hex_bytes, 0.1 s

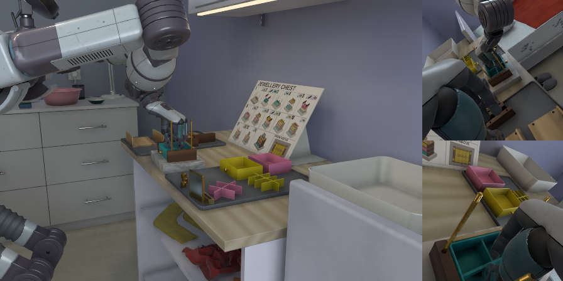R -125 328 1279, 6 100 -3, 88 -6 -48, 0, tips 22 45 153, 24 73 154, 9 56 79. L -234 167 1610, 2 100 -5, -36 5 93, 23, tips 22 -36 153, 34 -79 154, 9 -80 154. Base. Camera 388, 0 23 97, 100 0 0

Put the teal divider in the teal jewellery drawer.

8007FF7F9800800800FFF7F37B38137F384E8148008008007FE8038347FF8088C1D988007D87F380080E7FA8008127F9800800800
